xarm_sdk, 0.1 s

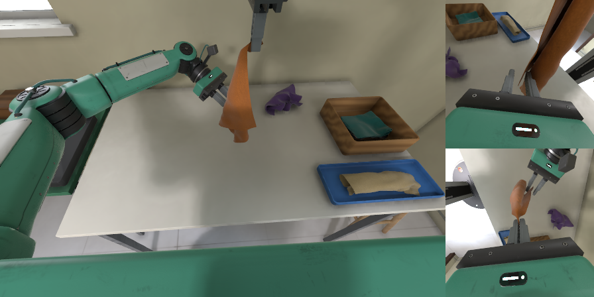R 549 -96 386, 0 0 -100, 100 1 0, 2. L 606 -58 173, -50 -71 -50, -81 58 0, 24. Head -3 53. Camera 130 -4 572, 60 -3 -80, -5 -100 0
right.set_servo_cartesian([548.8, -96.0, 385.8, -179.8, 0.0, 90.4])
right.set_gripper_position(15)
left.set_servo_cartesian([606.0, -58.4, 173.3, -179.8, -60.3, -125.7])
left.set_gripper_position(184)
head.move(-2.8, 52.9)

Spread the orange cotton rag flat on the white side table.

right.set_servo_cartesian([548.7, -96.0, 385.9, -179.8, 0.0, 90.4])
right.set_gripper_position(12)
left.set_servo_cartesian([606.0, -58.4, 173.4, -179.7, -60.3, -125.7])
